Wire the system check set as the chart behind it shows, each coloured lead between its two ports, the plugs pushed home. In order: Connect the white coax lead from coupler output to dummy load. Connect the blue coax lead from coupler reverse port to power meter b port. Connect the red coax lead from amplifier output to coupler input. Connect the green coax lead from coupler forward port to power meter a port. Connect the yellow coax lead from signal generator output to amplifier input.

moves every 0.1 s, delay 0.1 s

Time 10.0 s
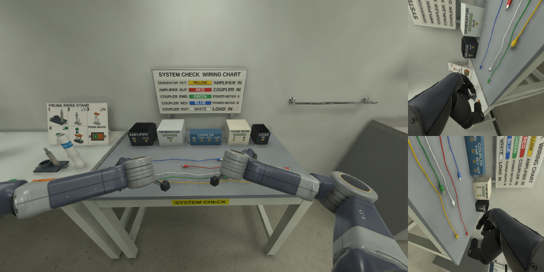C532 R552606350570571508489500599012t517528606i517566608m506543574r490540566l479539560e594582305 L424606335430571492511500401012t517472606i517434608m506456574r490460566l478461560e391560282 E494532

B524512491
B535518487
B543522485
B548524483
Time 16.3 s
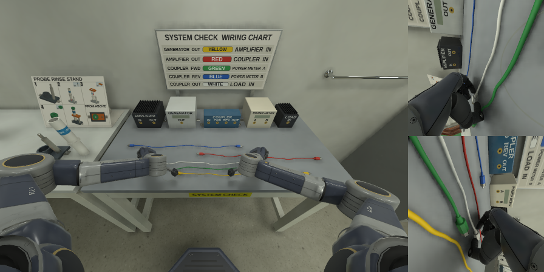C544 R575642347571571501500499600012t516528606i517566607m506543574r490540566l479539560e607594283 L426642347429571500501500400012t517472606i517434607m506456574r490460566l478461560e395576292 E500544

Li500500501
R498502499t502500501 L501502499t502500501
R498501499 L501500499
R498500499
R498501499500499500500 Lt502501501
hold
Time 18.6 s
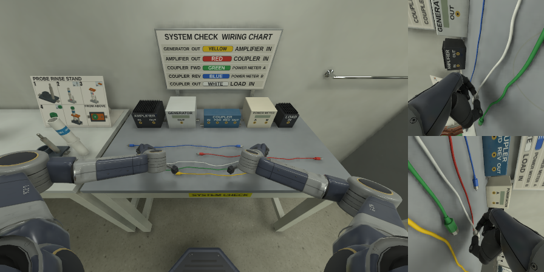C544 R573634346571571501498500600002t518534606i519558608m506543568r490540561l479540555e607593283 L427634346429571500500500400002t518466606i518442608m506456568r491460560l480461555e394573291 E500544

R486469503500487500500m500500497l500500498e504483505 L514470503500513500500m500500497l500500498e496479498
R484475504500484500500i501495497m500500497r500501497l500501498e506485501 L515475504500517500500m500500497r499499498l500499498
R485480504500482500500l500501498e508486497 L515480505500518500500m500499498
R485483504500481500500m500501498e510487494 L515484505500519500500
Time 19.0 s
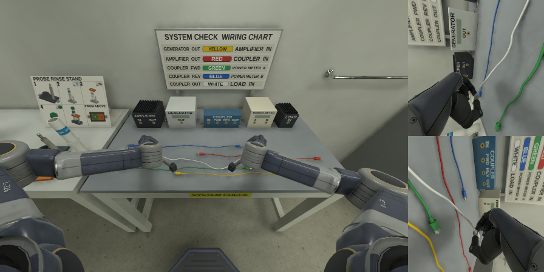C544 R567622349569571515479500598002t517534606i519558608m506543565r490541558l479540553e609586285 L433622348431571514480500402002t517466606i518442608m506456564r490460557l479460552e392564290 E500544

R485484505500481500500r500501499l500501499e510489493 L515485505500519500500m500499499r500499499l500499499
R485484505500481500500t501506497i501493496m500501499e509488493 L515484505500519500500t501494497i501507496
R485485505500481500500t501507497i501492496r499502499e509487493 L515484505500520500500t501492496i502508495r500498499l500499499
R486485505501481500500t501508496i501491495e510487491 L514485505500520500500t501491496i502510495
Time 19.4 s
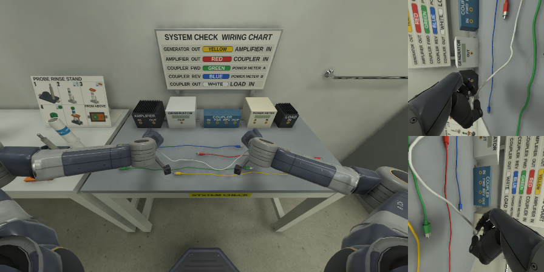C544 R560615352562571534452500588003t518534606i518558608m506545563r490542556l478542551e613580283 L440616352437571533453499412003t517466606i518442608m506455563r490459556l478459551e389557286 E500544

R486485505501480501500t501510495i502490494 L514485505500519499500t501490495i502511494
R486484505500481501500t501511494i502489493 L514485505500519499500t501489494i502512493
R486484506500481500500 L514484505501519500500
R486485506500481500500 L514485506500519500500e494491488
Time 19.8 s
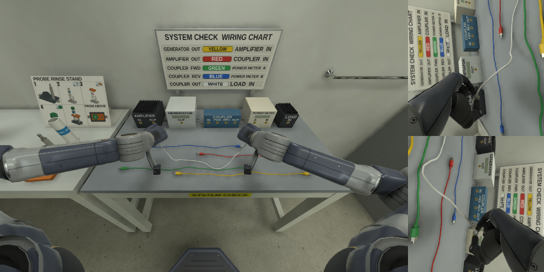C544 R552608356548570552426500567003t518534606i518558608m506545563r490543556l478542551e618573279 L448608355452570552427500432003t517466606i518442608m506455563r490457556l478459551e385549279 E500544

R486485506500481501500 L513485506500519499500e494499488
R486485506500480501500 L513485506500520499500e494504489
R486485506500480500500 L513485506500520500500e495504492
R486484506500481500500 L513485506500519500500e498501496
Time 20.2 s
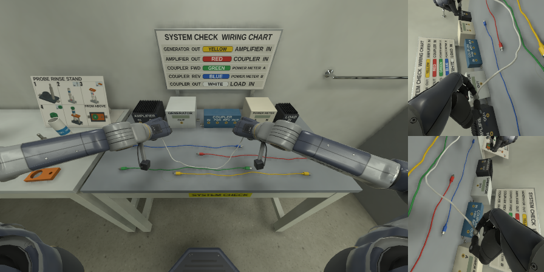C544 R546603359533571563411500546003t518534606i518558608m506545563r490543556l478542551e620567276 L454603359467571562412500453003t517466606i518442608m506455563r490457556l478459551e383549275 E500544

R487484506500481500500 L514485506500519500500e500498499
R487485506500481500500 L514484507500520500500e501501502
R487485506500481501500 L514484507500520500500e501512506
R487485506500482501500 L513486506500518500500
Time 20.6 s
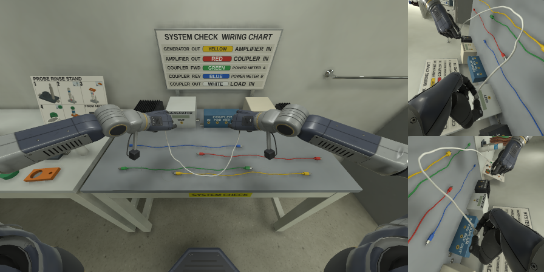C544 R539596362514571569402501519003t518534606i518558608m506545563r490543556l478542551e620557276 L460596362486571569402500480003t517466606i518442608m506455563r490457556l478459551e383549274 E500544

R488487505500484500500 L511488505500516500500
R492492503500489500500 L507492503500511500500
R497497500 L504497500
Rt501509496i502491495 Lt501493496i502508495
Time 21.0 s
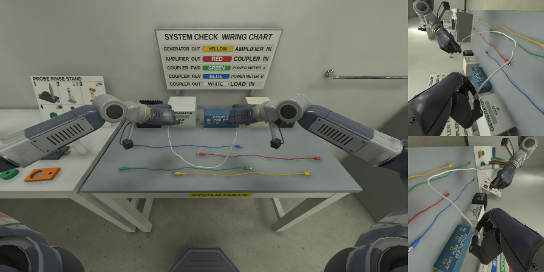C544 R535591365500571571400500500003t518534606i518558608m506545563r490543556l478542551e618560279 L465592364500571571400500500003t517466606i518442608m506455563r490457556l478459551e383556277 E500544

Rt500505498i501494497l500500499 Lt501495498i501506497
Rt500504498
hold
hold
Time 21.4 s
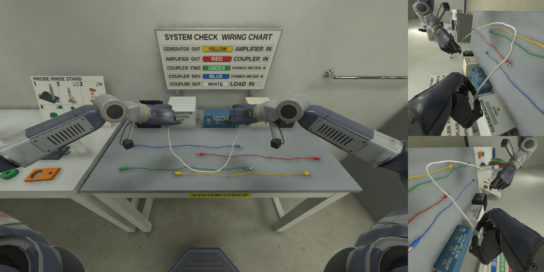C544 R535591364500571571400500500003t518534606i518558608m506545563r490543556l478542550e618560279 L465592364500571571400500500003t518467606i518442608m506455563r490457556l478459551e383557277 E500544

R500500499 L500499499
R500500499
hold
hold
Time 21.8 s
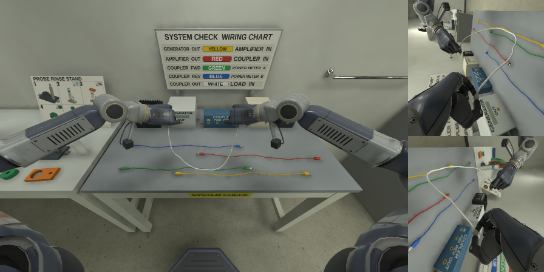C544 R535592364500571571400500500003t518534606i518558608m506545563r490543556l478542550e618560279 L465592364499571571400500500003t518467606i518442608m506455563r490457556l478459551e383557277 E500544

hold
B501495500
B502486500
B504475500
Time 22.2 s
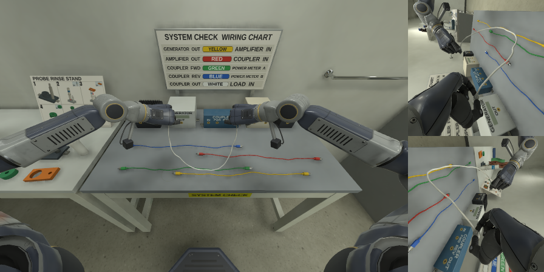C544 R535591365500571571400500500003t518534606i518558608m506545563r490543556l478542550e620560279 L465592364500571571400500500003t518467606i518442608m506455563r490457556l478459551e385557278 E500544

B506465500
B507456499
B508448499
B509442500
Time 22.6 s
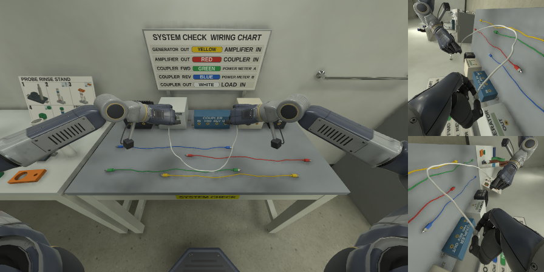C544 R535592365500571571400500500003t518534606i518558608m506545563r490543556l478542550e616561279 L465592364500571571400500500003t518467606i518442608m506455563r490457556l478459551e381556277 E500544

B510438500
B510435499
B510434499
B510435499
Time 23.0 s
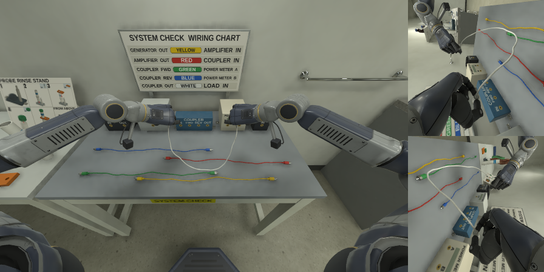C544 R535592365500571571400500500003t518534606i518558608m506545563r490543556l478542550e615560279 L465592364500571571400500500003t518467606i518442608m506455563r490457556l478459551e380557277 E500544

B510438499
B510442500
B509448500
B507455500
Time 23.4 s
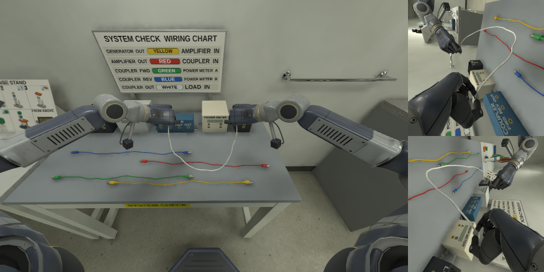C544 R534592364500571571400500500003t518534606i518558608m506545563r490543556l478542550e614560279 L465592364499571571400499500003t518467606i518442608m506455563r490457556l478459551e380557277 E500544

B505464499
B504474500
B502485500
L496500499500500499500
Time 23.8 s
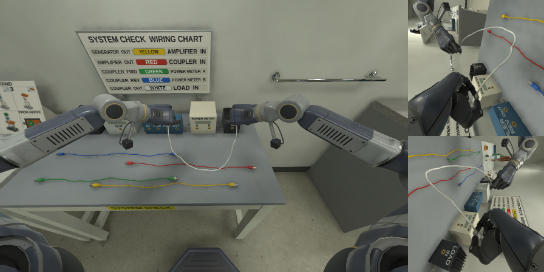C544 R534592364500571571400500500003t518534606i518558608m506545563r490543556l478542550e616560279 L464591364499571571400499500003t518467606i518442608m506455563r490457556l478459551e381557277 E500544

hold
hold
hold
hold
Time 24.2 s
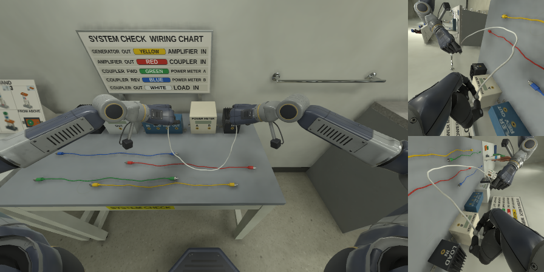C544 R535592364500571571400500500003t518534606i518558608m506545563r490543556l478542550e619560279 L465592364500571571400500500003t518467606i518442608m506455563r490457556l478459551e384557277 E500544

hold
hold
hold
hold
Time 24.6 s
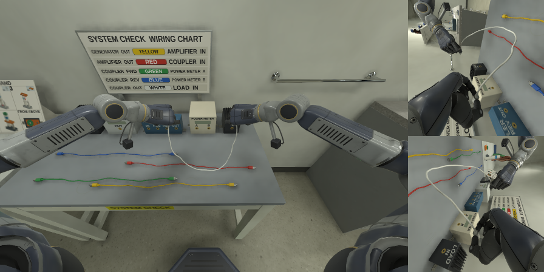C544 R535592365500571571400500500003t518534606i518558608m506545563r490543556l478542550e618560279 L465592364500571571400500500003t518467606i518442608m506455563r490457556l478459551e383557277 E500544

hold
hold
R503506504t500505498i502493496l501500501 L500506504t500494497i502507496
R505514510t500507497i502491495 L498514509t500492496i502509495
R508524517 L497524517
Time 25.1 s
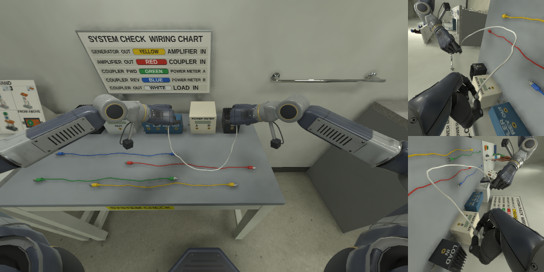C544 R535593365500571571400500500003t518534606i518558608m506545563r490543556l478542551e618561280 L465593365500571571400500500003t518467606i518442608m506455563r490457556l478459551e383558278 E500544

R510531523t500509496i501490494e494524508 L495532523t500491496i501510494e509523512
R512536526e491526509 L495537526t501491496e510526514
R512537526e489527509 L495537526t501490495i502511494e512527515
R510534525e487525511 L496534524t501488494i502513493
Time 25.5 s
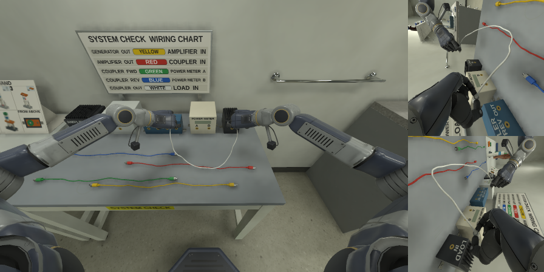C544 R539606375500571571400500500003t517534606i518558608m506545563r490543556l478542551e615571282 L463606375500571570400500500003t517466606i518442608m506455563r490457556l478459551e387567282 E500544

R506529523t501510496i502489494 L497529523t501486493i503514491
R503523520t502512494i503487492 L499523520t502484492i504516490
R501517516t502514493i503486491 L500516515t501488494i502512492r500499499
R500509509t502513494 L500508509t501491496i502510494
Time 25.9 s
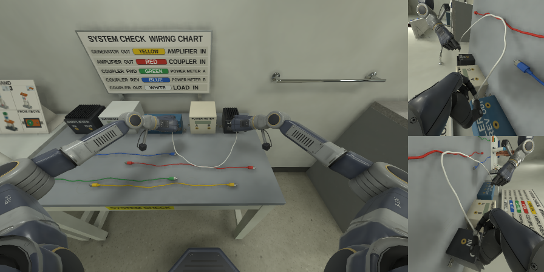C544 R542619385500571571400500500003t517534606i518558608m506545563r490543556l478542551e610581287 L462619385500571570400500500003t517466607i518442609m506455563r490457556l478459551e392578288 E500544

R500503503t501509496i502490494m500501499l500500499 L500503503
hold
hold
hold
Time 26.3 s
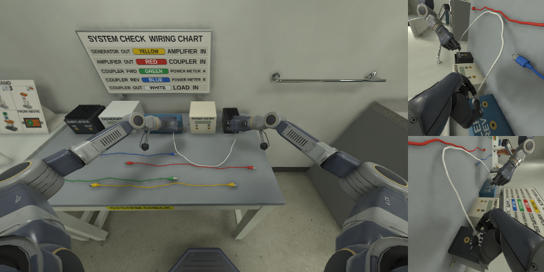C544 R543622388500571571400500500003t517533607i518558608m506546562r490543556l478542550e608583288 L462622388500571571400500500003t517466607i518442609m506455563r490457555l478459551e394580289 E500544

hold
hold
hold
R500498498
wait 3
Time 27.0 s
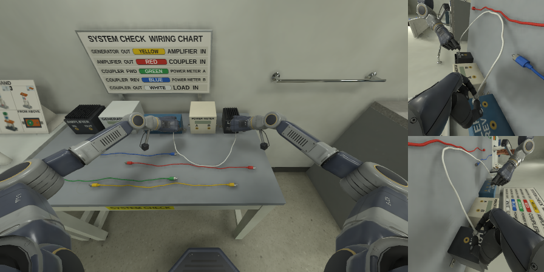C544 R542622388500571571400500500003t517533607i518558608m506546562r490543556l478542550e608583288 L462622388500571571400500500003t517466607i518442609m506455563r490457555l478459551e394580289 E500544

R499505501500499500500 L500505500
R499512503 L500512502500501500500
R499518504499499500500 L500517503499502500500
R499519505e491508506 L501519504e509510505
